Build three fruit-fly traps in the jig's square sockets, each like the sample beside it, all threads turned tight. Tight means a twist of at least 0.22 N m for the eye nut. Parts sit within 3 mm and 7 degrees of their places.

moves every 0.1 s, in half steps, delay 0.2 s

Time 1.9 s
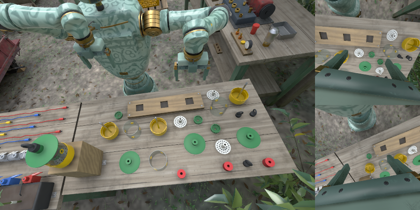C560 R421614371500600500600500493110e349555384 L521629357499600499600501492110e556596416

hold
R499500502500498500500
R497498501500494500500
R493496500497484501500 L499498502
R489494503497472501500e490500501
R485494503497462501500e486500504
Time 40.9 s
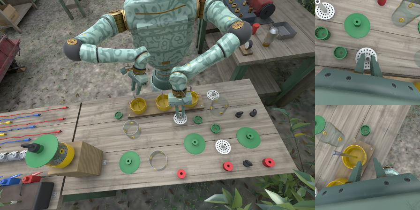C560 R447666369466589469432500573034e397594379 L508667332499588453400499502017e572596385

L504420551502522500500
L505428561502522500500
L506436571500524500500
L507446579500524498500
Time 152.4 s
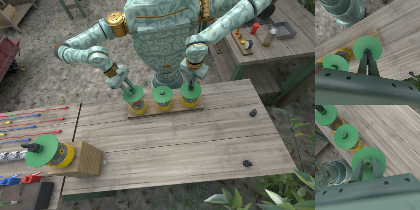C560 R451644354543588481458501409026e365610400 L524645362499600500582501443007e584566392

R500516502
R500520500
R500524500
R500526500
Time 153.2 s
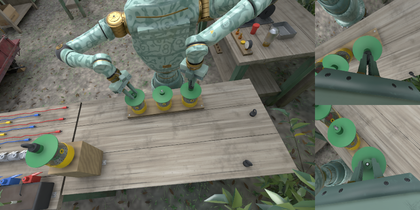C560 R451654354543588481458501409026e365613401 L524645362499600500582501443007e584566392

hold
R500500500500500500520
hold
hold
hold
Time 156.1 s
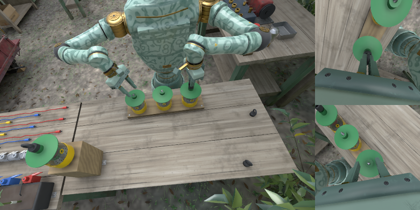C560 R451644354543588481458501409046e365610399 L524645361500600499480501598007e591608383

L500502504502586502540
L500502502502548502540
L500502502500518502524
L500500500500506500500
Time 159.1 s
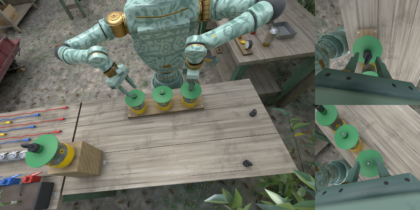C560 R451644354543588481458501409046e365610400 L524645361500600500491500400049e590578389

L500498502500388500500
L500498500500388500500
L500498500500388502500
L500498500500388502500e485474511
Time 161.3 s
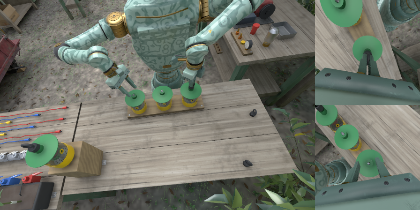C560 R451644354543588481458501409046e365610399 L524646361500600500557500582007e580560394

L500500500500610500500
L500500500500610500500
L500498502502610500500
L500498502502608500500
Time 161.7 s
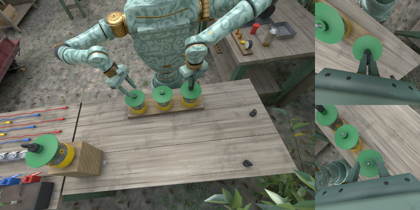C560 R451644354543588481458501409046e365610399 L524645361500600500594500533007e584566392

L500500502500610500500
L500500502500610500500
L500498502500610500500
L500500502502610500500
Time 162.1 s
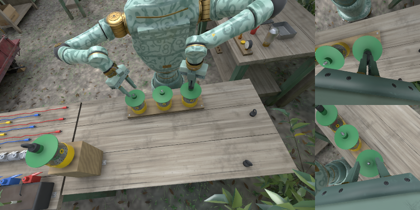C560 R451644354543588481458501409046e365610399 L524645361500600499584500446007e590578389

L500500502502608500500
L500500502500610500500
L500500502500610500500
L500500502500610500500
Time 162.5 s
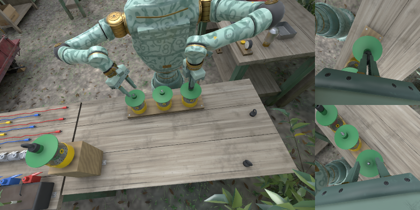C560 R451644354543588481458501409046e365610399 L524645361499600500529500404007e591585387

L500500502500610500500
L500500502500610500500
L498500502500610500500e499546492
L498500502500610500500
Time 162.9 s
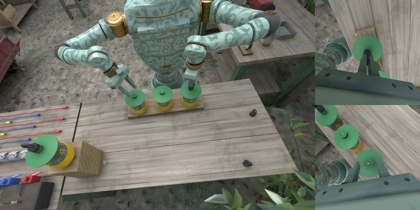C560 R451644354543588481458501409046e365610399 L524646361500600500451500413007e592593385

L500500502500610500500
L500500502500610500500
L498500504500610502500
L498500504500610502500e490548495
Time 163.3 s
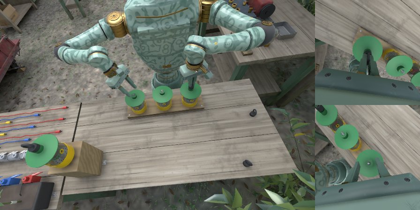C560 R451644354543588481458501409046e365610400 L524646361500600500403500476007e592602384

L498500502500610502500
L498500502500610500500
L498500502500610502500e496516500
L498500502502610502500e502502500
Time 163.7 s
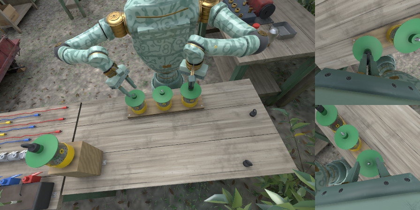C560 R451644354543588481458501409046e365610400 L524646361500600500421501562007e590612383

L498500502502610502500e502498500
L498500502500610502500
L498500504500610502500
L498500504502604502540
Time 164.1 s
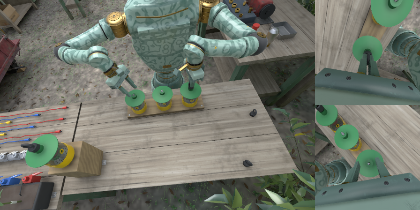C560 R451644354543588481458501409046e365610399 L524646361500600500480500598007e589612383

L498500504502570502540
L500500502500530502521
L500498502500508502500
hold
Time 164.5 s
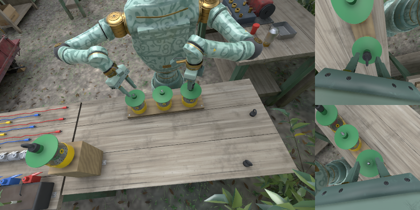C560 R451644354543588481458501409046e365610400 L524646361500600500541500591047e588618382

L500500500
hold
hold
hold
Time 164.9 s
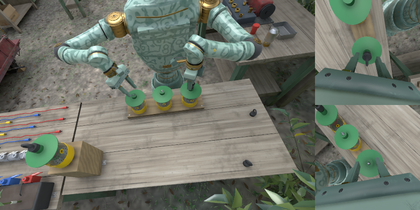C560 R451644354543588481458501409046e365610399 L524646361499600500542500591048e588618382

L500498502500454498500
L500498500500408498500
L500498500500388500500
L502498500500388500500
L502498500500388500500
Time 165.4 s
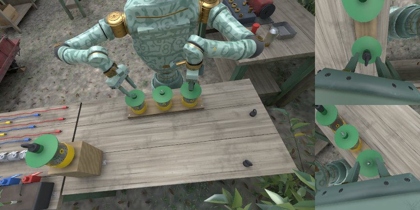C560 R451644354543588481458501409046e365610399 L524646361500600500510500599048e589614382

L500498500500388500500
L500500502500388500500
L500500502500388500500
L500498500498388500500e505464506
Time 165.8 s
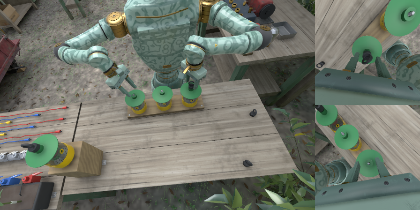C560 R451644354543588481458501409046e365610399 L524646361500600500433500575048e591605383

L500498500500386500500
L502498500500388500500
L502498500500388500500
L500498502500386500500
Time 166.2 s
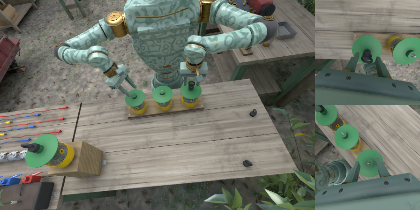C560 R451643354543588481458501409046e365610400 L524646361499600500400499501048e592597385

L500498502500388500500
L500498500500388500500
L500498500500386500500
L500498502502386500500
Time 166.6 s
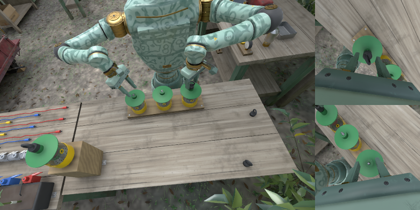C560 R451644354543588481458501409046e365610400 L524646361499600500432499427048e592588386

L500498502502388500500
L502500500500388500500
L502500500500388500500
L500498500500388500500
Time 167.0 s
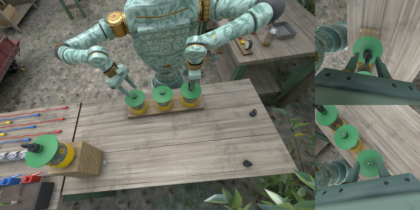C560 R451644354543588481458501409046e365610400 L524646361499600500519500402048e589577389

L500498500500388500500
L500498502500388500500
L500498502500386500500e472450518
L500498500500388500500e479466512
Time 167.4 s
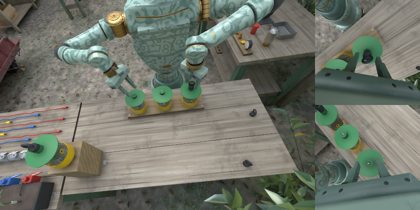C560 R451644354543588481458501409046e365610400 L524646361500600500579500439048e587570391

L500498500500388500500e489482507
L502498502500388500500e500496502
L502500502500386500500e504502500
L500500502500388500500e496492504
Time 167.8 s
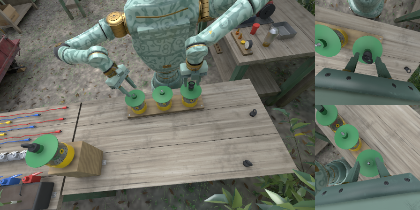C560 R451644354543588481458501409046e365610399 L524646361500600500598500518048e582563393

L500500500500394500460
L500498500500430500460
L500498502500468500473
hold
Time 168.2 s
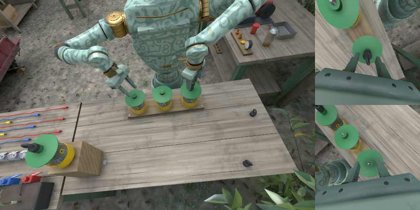C560 R451644354543588481458501409046e365610400 L524646361500600500555500584034e581561394

hold
L500498500500500500497
hold
L500498502500508500500
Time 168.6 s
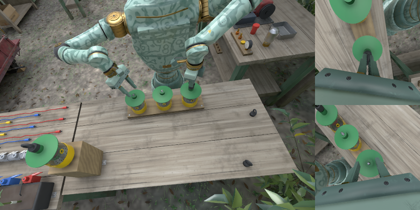C560 R451644354543588481458501409046e365610400 L524646361500600500542500591007e579559395

L500498502500546500500
L500498502500588500500
L500500502500608500500
L500500502500612502500
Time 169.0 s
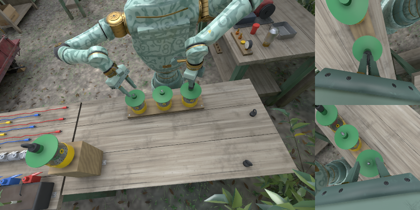C560 R451644354543588481458501409046e365610400 L524646361500600500554500584007e580561394

L500500502500614500500
L500500502500614500500
L500500502502612500500
L500500502502612500500
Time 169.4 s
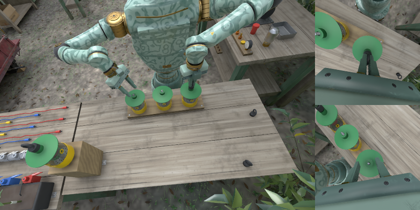C560 R451644354543588481458501409046e365610400 L524646361500600499598500518007e587570391

L498500502500614500500
L500500502500614500500
L500500502502612500500
L500500502502612500500
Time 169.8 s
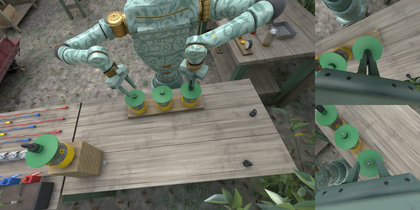C560 R451644354543588481458501409046e365610400 L524646361500600499580500440007e590579388

L500500502500614500500
L500500504500614500500
L500500502500612500500
L500500502500612500500
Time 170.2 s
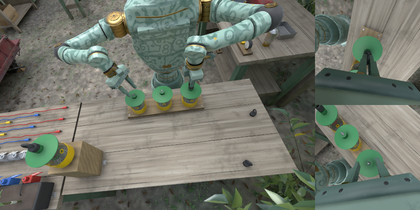C560 R451644354543588481458501409046e365610400 L524646361500600500509500400007e592588386

L500500502500614500500e499548492
L498500502500614500500
L498500502500612500500
L498500502500612500500
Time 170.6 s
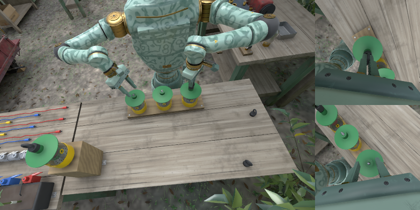C560 R451644354543588481458501409046e365610400 L524646361500600500432500427007e592597385

L500500502500614502500
L500500502500614502500e492548495
L498500502500612502500
L498500502500612500500
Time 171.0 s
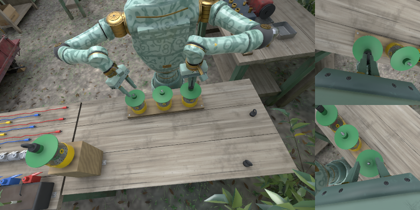C560 R451644354543588481458501409046e365610400 L524646361500600500400500500007e591606383

L498500502500614502500e496518500
L498500502500614502500e500504502
L498500502500614502500e502500502
L498500502500612502500
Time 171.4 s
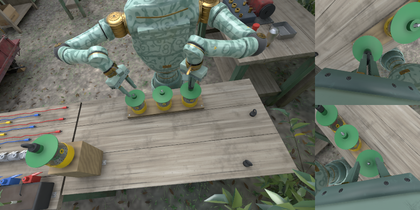C560 R451643354543588481458501409046e365610399 L524646361500600500433500574007e590613383

L498500502502612502500
L498500504502606502540
L498500504502570502540
L498500502500532502533
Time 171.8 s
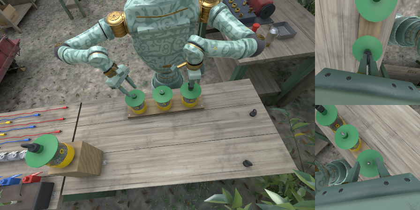C560 R451644354543588481458501409046e365610400 L524646361501600500510500599007e589615383

hold
hold
L500498502500500500500
hold
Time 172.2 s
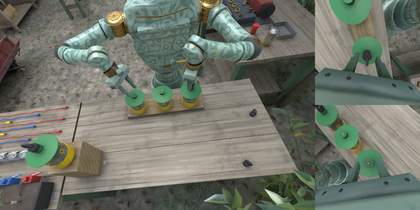C560 R451644354543588481458501409046e365610400 L524646361500600500542500591048e587619383

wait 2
L502500500500454500500
L502500500500408500500
L500498500500388500500
L500498500500388500500
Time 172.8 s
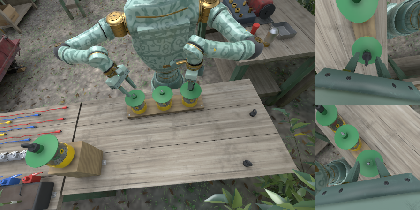C560 R451644354543588481458501409046e365610400 L524646361500600500521500598048e588617383

L500498500500388500500
L500498502500386500500
L502498502500386500500
L502498500500388500500e506464504
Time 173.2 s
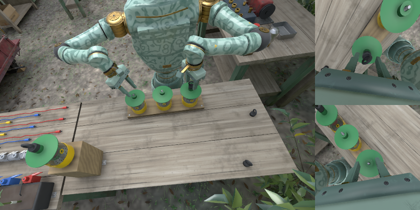C560 R451644354543588481458501409046e365610400 L524646361500600500442500581048e591608383

L500500500500388500500
L500500500500388500500
L500498500500386500500
L500498502500388500500
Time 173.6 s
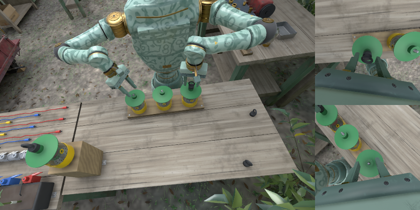C560 R451644354543588481458501409046e365610399 L524646361500600500401500512048e592599384

L500498502500388500500
L502498500500386500500
L502498500500388500500
L500498502500388500500
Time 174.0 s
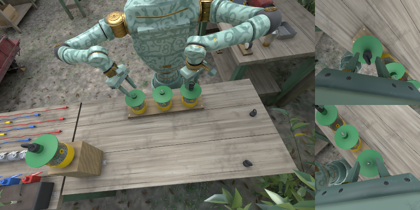C560 R451644354543588481458501409046e365610399 L524646361499600500425499434048e592590386

L500498502500386500500
L500498500502386500500
L500498500502388500500
L500500500500388500500
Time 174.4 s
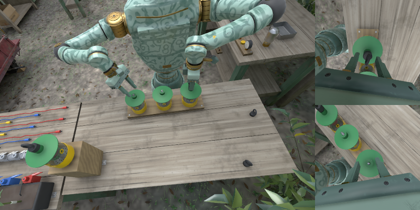C560 R451644354543588481458501409046e365610399 L524646361500600500498500400048e591581388

L500500502500388500500
L500498502500386500500
L502498500500386500500
L502498500500388500500
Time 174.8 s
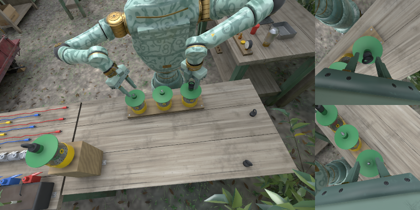C560 R451644354543588481458501409046e365610399 L524646361499600500572500431048e588573390

L500498500500388500500
L500498502500388500500e487480507
L500498502500388500500e502500500
L502500502500386500500e502500500
